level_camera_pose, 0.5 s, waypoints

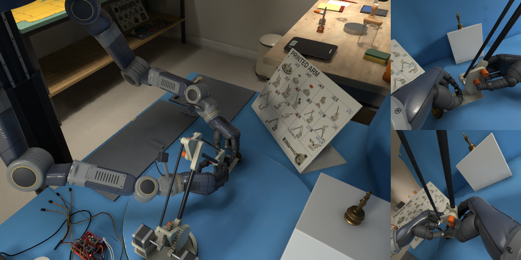R 62 698 657, 52 19 83, 85 -2 -52, 28, tips 15 26 124, 21 69 125, 4 69 125, -13 64 121, -28 66 110. L 97 722 707, 1 88 -47, -86 25 44, 9, tips 17 -30 124, 16 -63 125, 7 -45 63, -10 -43 56, -22 -42 51. Base. Camera 816, 0 65 76, 100 1 0
R516674414552519583585498448028t500500500i500500500m500500500r500500500l500500500 L524680427501588453414525544009t500500500i500500500m500500500r500500500l500500500 B500500500

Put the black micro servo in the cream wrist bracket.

R516674414552519583585498448013t501515496i500489497m500495499l500501500 L524682428501588453414525544000t501484495i501515494r500500499l501501501
